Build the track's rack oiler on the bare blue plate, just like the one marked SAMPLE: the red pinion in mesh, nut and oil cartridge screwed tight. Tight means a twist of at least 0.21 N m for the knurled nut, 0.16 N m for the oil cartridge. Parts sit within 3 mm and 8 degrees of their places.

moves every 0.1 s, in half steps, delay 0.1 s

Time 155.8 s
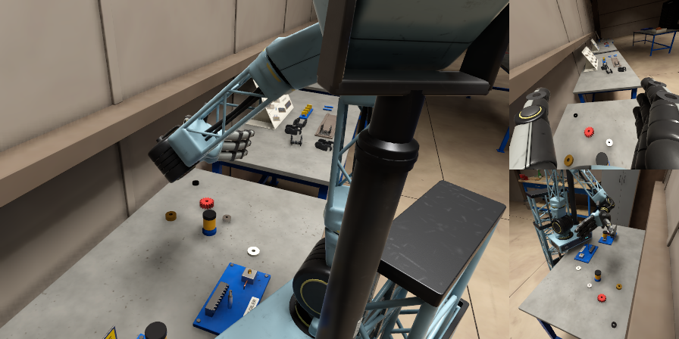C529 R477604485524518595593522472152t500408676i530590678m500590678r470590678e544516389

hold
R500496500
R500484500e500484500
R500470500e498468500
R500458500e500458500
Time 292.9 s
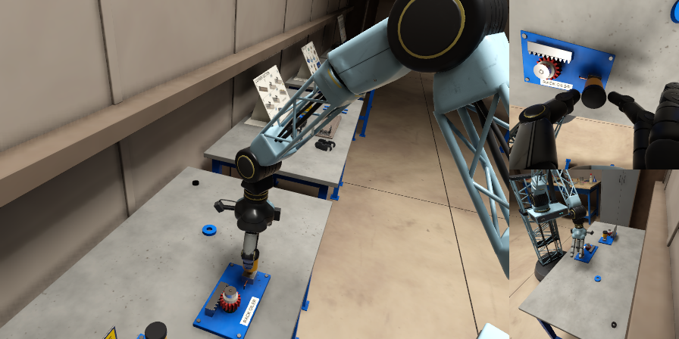C529 R506667434500600500497500600049t500463676i530621660m500535678r470624657e563513379

R500500500500400500500
R500500500500398500500
R500500500500398498500
R500500498498400498500
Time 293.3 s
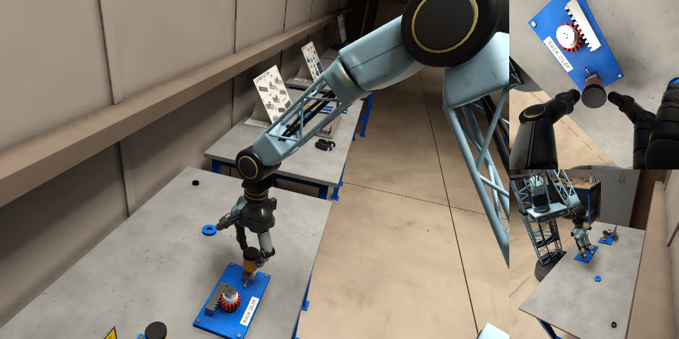C529 R506667434500600501428499569049t500463676i530623658m500535678r470625657e570513385

R500500498498400500500i500502498
R500500500500400500500
R500500500500400500500e536512538
R500500498500400500500
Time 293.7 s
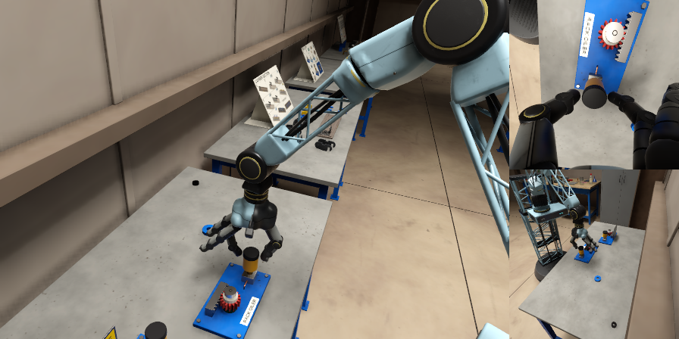C529 R506667433500600501400500490049t500463676i530623659m500535678r470625657e577515393

R502500502500402500500
R500500500500402498500
R500500498500428498500
R500502500498470500500
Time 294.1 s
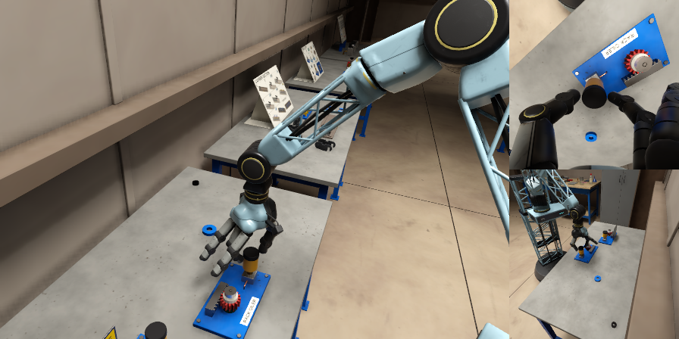C529 R506667433500600501426501433049t500463676i530623659m500535678r470625657e583518399

hold
R500500500500500500500
hold
Rt500501500i500502498m500499500
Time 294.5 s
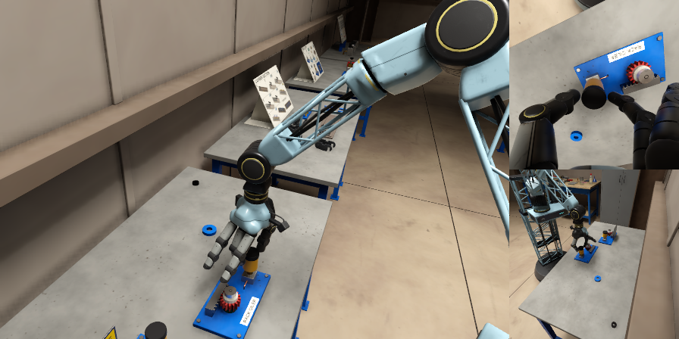C529 R506667433500600500431500428049t500463676i530623659m500535678r470625657e584519400

R500500500500504500500t500505500m500496500
R500500500500508500500t500506500m500494500
R500498500500512500500t500503499i500502498m500497499
R500498500500516500500t500507498i500500499m500490497r500496503
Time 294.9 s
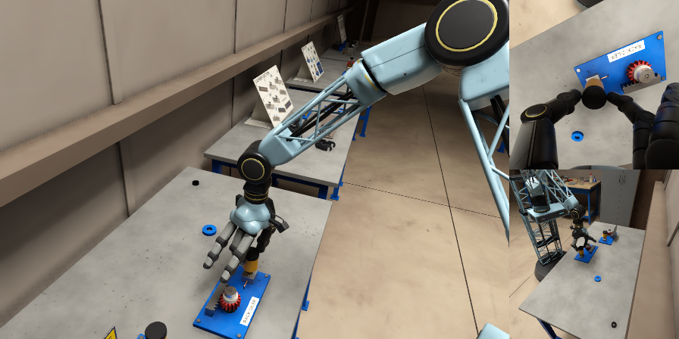C529 R506667433500600500428500431042t500467676i530622659m500532678r470625657e583518399

R500500500500526500500t500508498i500496503m500488497r500493506
R500500500500542500500t500510497i500493505m500485496r500493506
R500500500500564502500t500510497i500494505m500485496r500492506
R500500500500584502500i500496503r500492506
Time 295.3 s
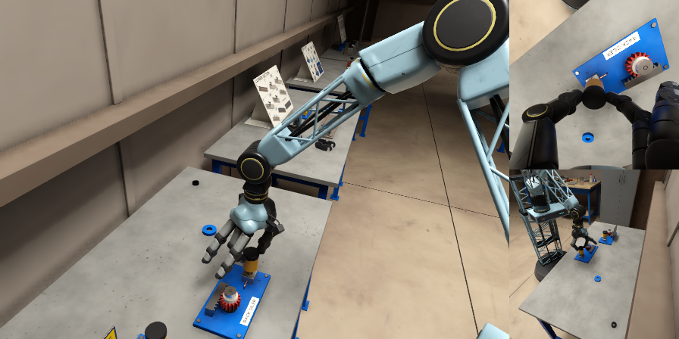C529 R506667433500600500413500451038t500469676i530612667m500529677r470618662e580517396

R500498500500594500500t500508498i500498501m500487497r500492506
R500500502500598500500m500488497r500492505e471490471
R500500502500598500500t500507498i500498501r500492505
R502500502500600500500i500495503m500489497r500492505
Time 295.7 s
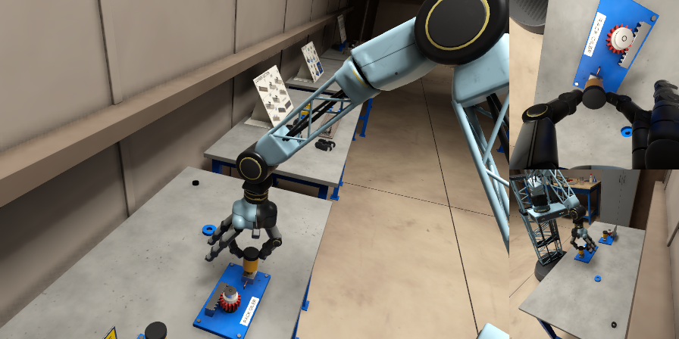C529 R506667433500600500402500521038t500469675i530608670m500530678r470608669e574515390

R502500502500602500500i500494503r500492505
R502498502502602500500t500506499i500495503m500490498r500492504
R502500502502602500500i500496502r500495502
R502500502500602500500i500495502r500497501
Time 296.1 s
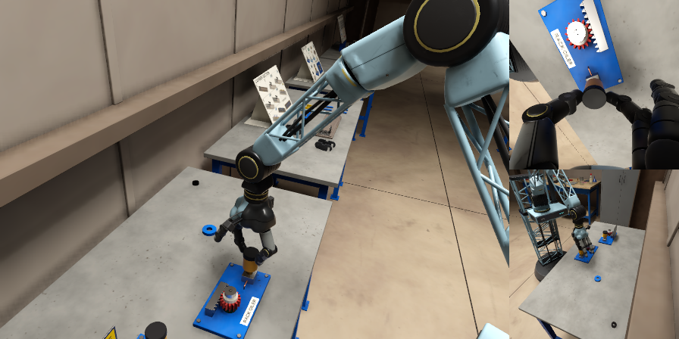C529 R506667433500600501453499588038t500468676i530602673m500530678r470598675e566513382

R502500502500602500500i500497502m500491498r500497501
R504500502500602500500t500505499i500496501m500492498
R504500500500602500500t500505499i500498501m500494499r500499500
R504500500500602500500t500504499i500501499m500495499r500504498e471500473
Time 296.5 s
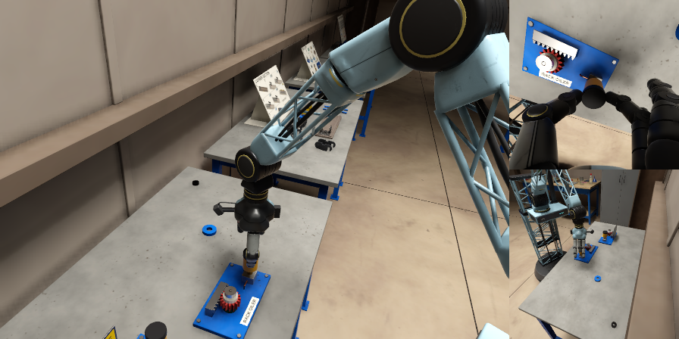C529 R506667434500600500519500598038t500468676i530597675m500529678r470595676e559513375

R502500500500602500500t500504499i500505497m500496499r500507497
R502502500500602500500t500503499i500508496m500497499r500509495
R502502500500602500500i500509495m500498499r500509495
R502500500500602500500i500508495r500508495
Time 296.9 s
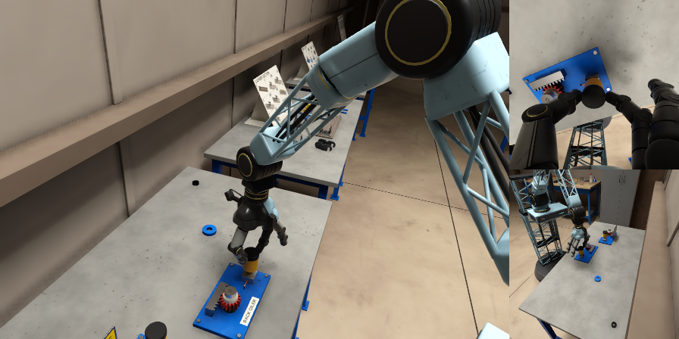C529 R506667434499600500582501557039t500467676i530603672m500529678r470603672e553513369

R502500500500600498500t500506499i500504497m500495499r500505497
R500500500502598498500t500508498i500498501m500492498r500498501
R500500500502596500500t500509498i500493504m500491498r500494504
R502500500500596500500t500508498i500492504m500492498r500493504e471510473
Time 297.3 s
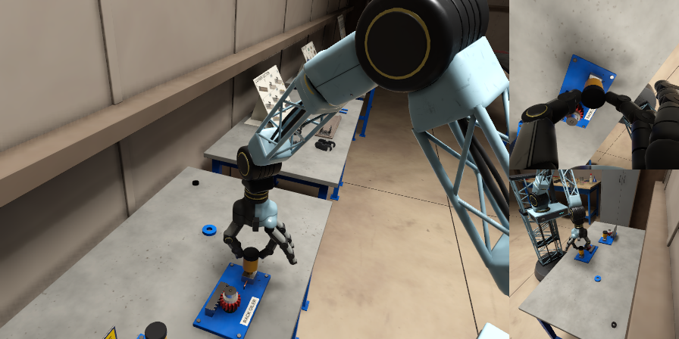C529 R506667434500600501599500485038t500468676i530607670m500529678r470607670e545515362

R502500500500598500500t500506498i500492504m500493498r500493504
R500500500500598500500t500506499i500494503m500494499r500494503
R500500500500588500500t500505499i500498502m500495499r500497502
R502500502500552500500i500501500r500500501
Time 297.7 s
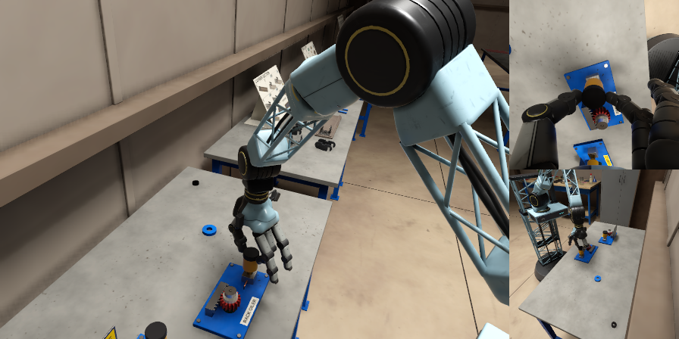C529 R506667434499600500563501422038t500468676i530598674m500529678r470599674e538518355

Ri500502499r500502499
Ri500503498r500503498
R500500500t500504499i500504498m500495499r500504498
Rt500503499i500502499m500497499r500502499
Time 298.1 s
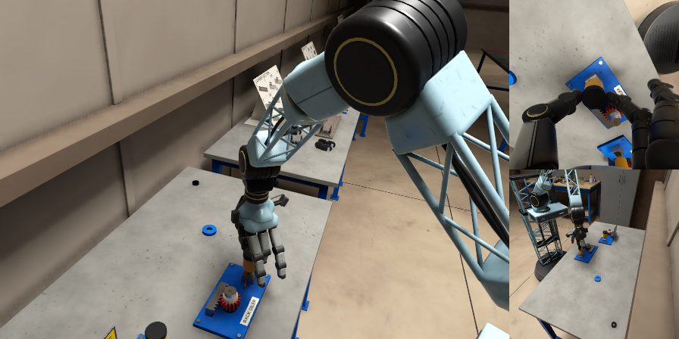C529 R506667434500600500551500414039t500468676i530601673m500530678r470602673e537519355

R502500500500490500500t500501500i500499501m500499500r500499501
R502500500500480500500t500499500i500497501m500501500r500497502e496502496
R502500500500462500500
R498502498500442498500t500499500m500501500
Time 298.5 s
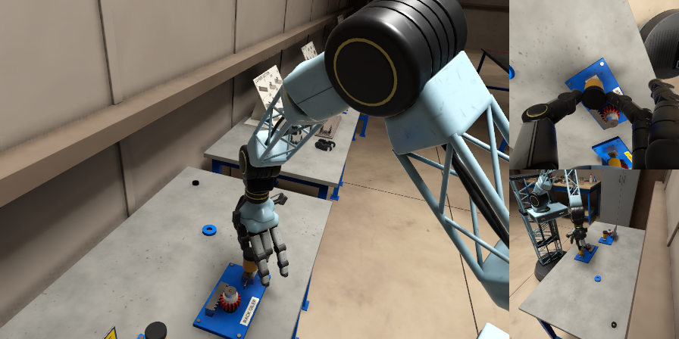C529 R506667434500600500564500423041t500466676i530600674m500531678r470601674e537519355

R500500500500422500500t500499500m500501500r500499500
R500500500500406500500t500497500m500503500
R502498500500400500500t500496500m500503500
R500500500500400500500t500497500
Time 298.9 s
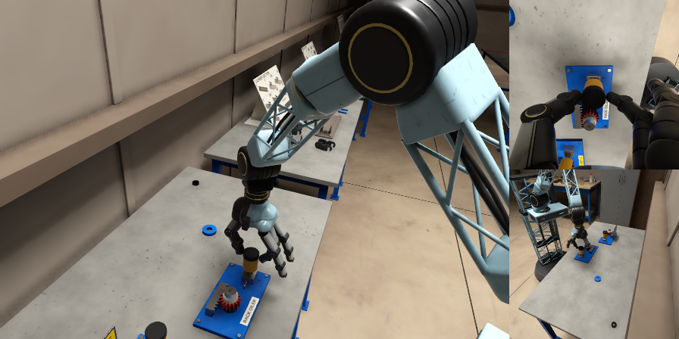C529 R506667434500600500598500479046t500464676i530599673m500533678r470599674e544516361

R500500500500400500500
R500500500500400500500i500511494m500501500r500512493
R500498500500400500500i500514492r500516490
R500498500500400500500i500519488r500516489
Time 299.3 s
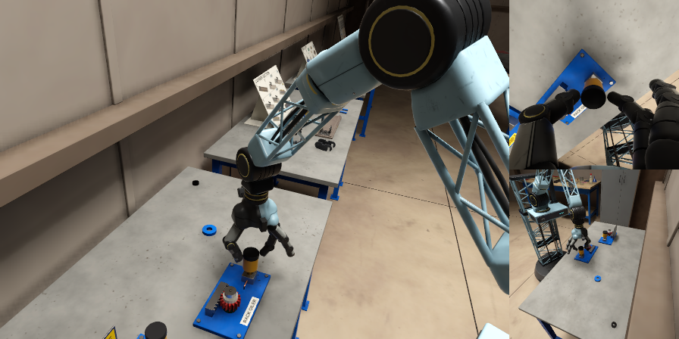C529 R506667434500600501585500552049t500462676i530608669m500535678r470609669e551514367

R502500500498400500500i500515490r500514490
R502500500498400500500i500510492r500510492
R500500500500400500500r500506495
R500500500500400500500i500503497
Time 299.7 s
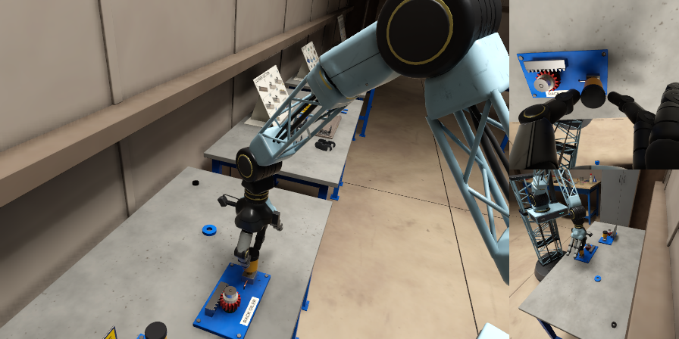C529 R506667434500600501525499597049t500462676i530620661m500535678r470621660e558513374

R500500500500402500500r500504496
R500500500500402500500
R500498500500400498500r500505496
R500500500498400498500i500505496r500503497
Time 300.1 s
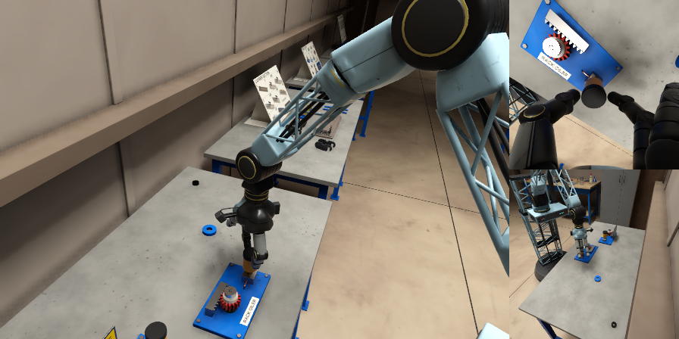C529 R506667434500600501451499587049t500462676i530621660m500535678r470622659e564513380

R500500500498400500500r500503497
R502500500500400500500i500503497r500501499
R500500498500400500500
R498500498500402500500
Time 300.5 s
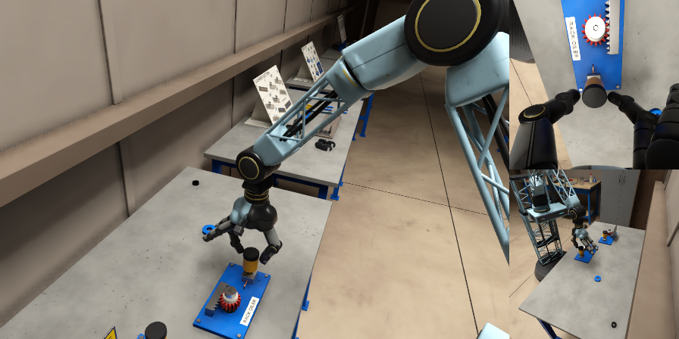C529 R506667433500600501402500520049t500462676i530625657m500535678r470625657e571514387

R500500502500402500500
R502500500500400498500e538512540
R500500498500400498500
R500500500498410500500
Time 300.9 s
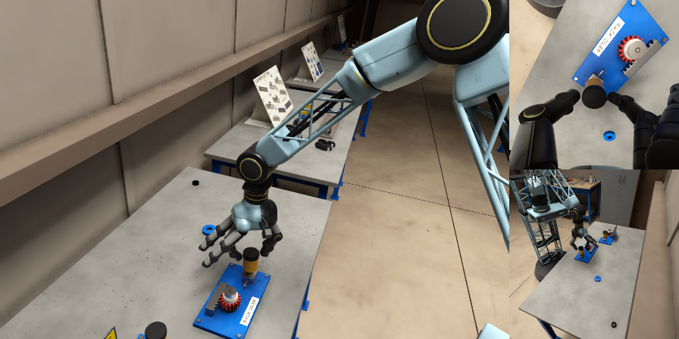C529 R506667433500600501415500448049t500462676i530625656m500535678r470625657e579516395

R500500500498448500500
R502500500500484500500
hold
hold
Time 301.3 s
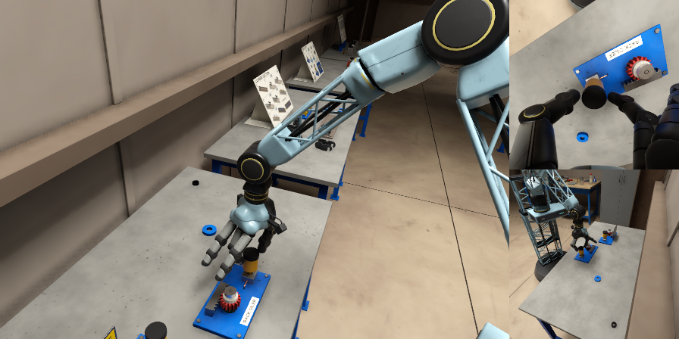C529 R506667433500600501424500435049t500462676i530625656m500535678r470625657e581517397

R500500500500504500500t500503500m500498500
R500500498500508500500t500506500m500495500
R500500498500514500500m500495500
R500500500500520500500t500506500m500495500
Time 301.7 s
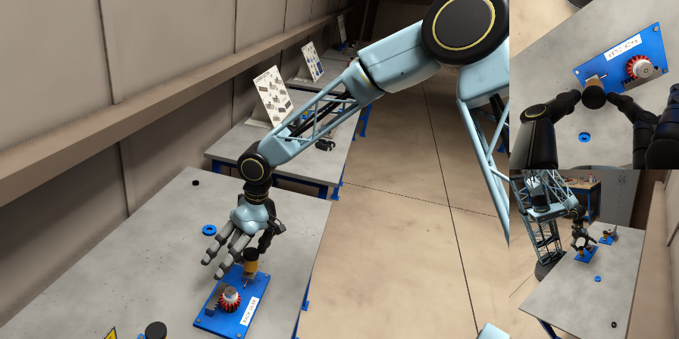C529 R506667433500600501420500440042t500467676i530625656m500531678r470625657e580517396

R500500500500534500500t500502500m500499500
R500500500500550500500t500506498i500497502m500491497r500498502
R500500500500574500500t500511496i500493506m500482494r500493506
R498500500500592500500t500516495i500493506m500475492
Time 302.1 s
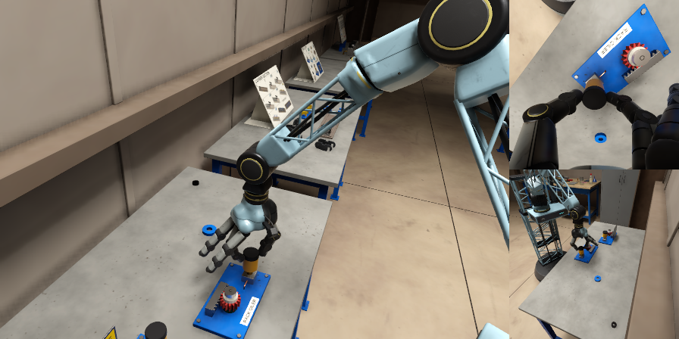C529 R506667433500600500403500475038t500469676i530622659m500530678r470623659e577516393

R500498500500600502500i500492506m500476492r500492506
R500498502500602502500i500492506m500476492r500492506
R500498502500602500500i500492506r500492506
R502498502500602500500i500492505r500492505
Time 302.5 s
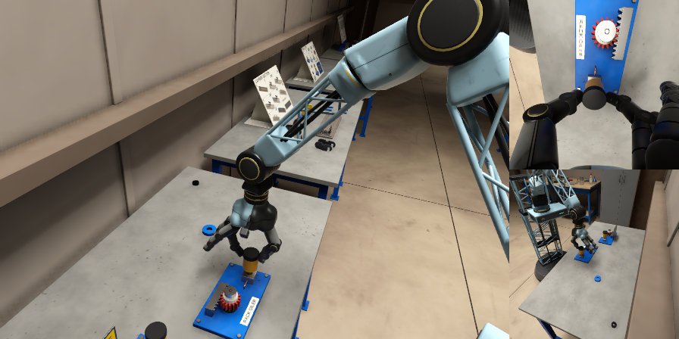C529 R506667433500600500413500549037t500469676i530613666m500529678r470613666e569514386

R502498502502602500500i500492505r500492505
R502498502502602500500i500492505r500492505
R504498502500600500500i500492505r500492505
R504498502500600500500i500492504r500492504
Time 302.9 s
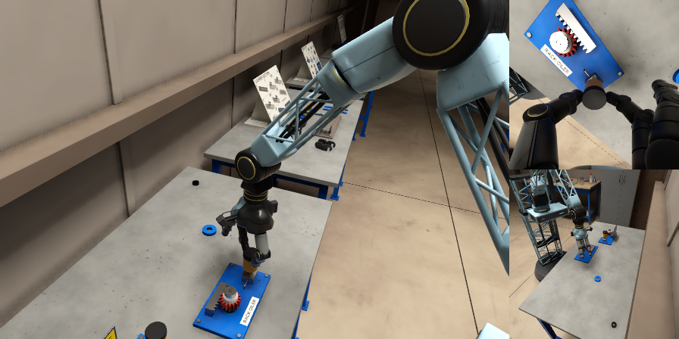C529 R505667433500600500472500596037t500469676i530603673m500529678r470603673e562513378

R504498502500602500500
R504498502500602500500i500495502
R506498500500602500500i500497502r500496501
R506498500500602500500
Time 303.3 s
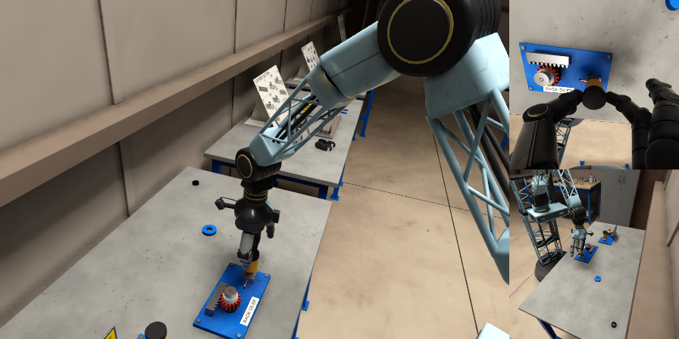C529 R506667434499600500547500588037t500469676i530596676m500529678r470597675e555513372

R506498500500602498500e471504471
R504498498500602498500
R504498498500596500500
R504498498502578500500
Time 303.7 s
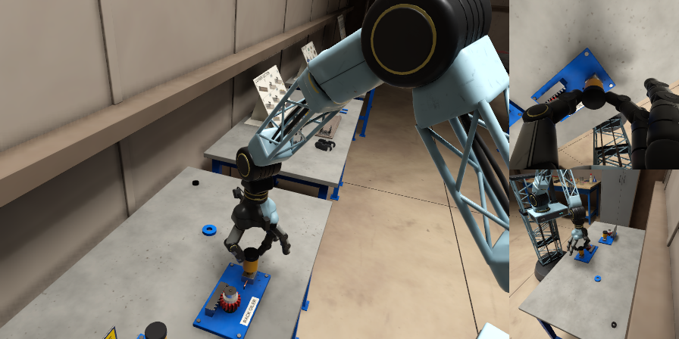C529 R506667433500600500594501533037t500468676i530595677m500529678r470594676e549514366

R500500502500496500500
hold
hold
hold
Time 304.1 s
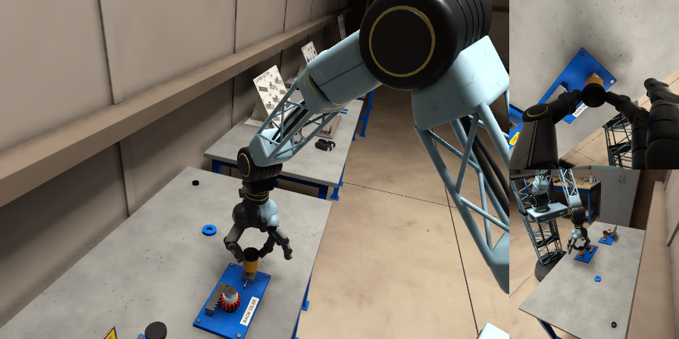C529 R506667433500600499594501533037t500468676i530595677m500528677r470594676e549514365

R500500504
hold
R500500504500508500500
R498500504502524500500
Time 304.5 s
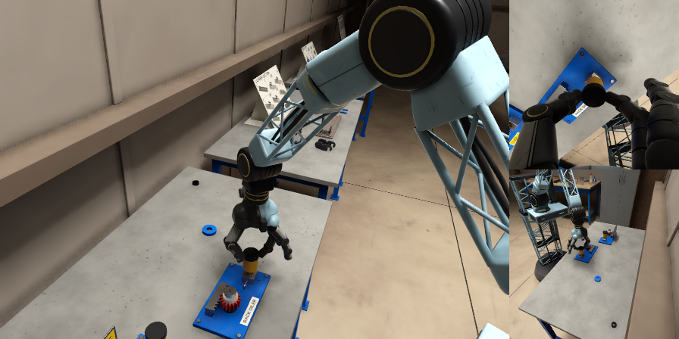C529 R506667433500600499595500530037t500468676i530595677m500528677r470594676e548514365

R498500502502532500500
R498500502500534500500
R500500500500524500500
hold
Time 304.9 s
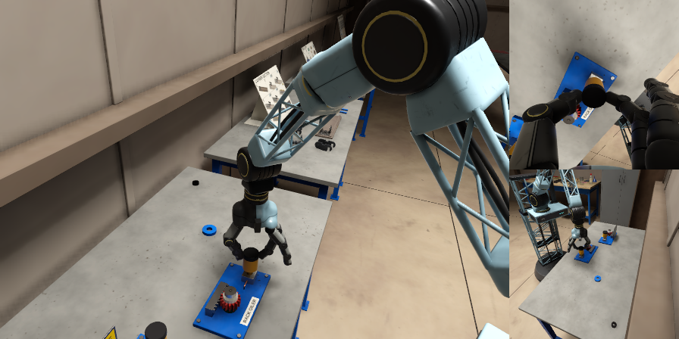C529 R506667433500600500600500508037t500468676i530595677m500528678r470594676e546515363

R500500500500502500500
hold
Rt500515496i500500499m500480494
Rt500507498i500500499m500491497
R500498500t500499500i500501500m500499500
Ri500501500m500501500
Rt500499500
